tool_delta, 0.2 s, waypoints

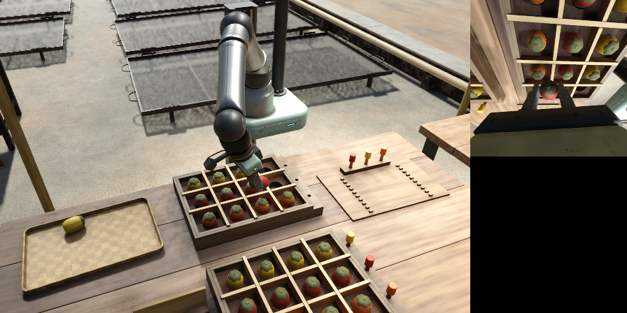R 47 678 807, 29 94 19, -48 -3 88, 36. Base. Camera 802, -1 59 81, 100 1 0

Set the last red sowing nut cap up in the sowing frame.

R471511510500535505494 B500500500
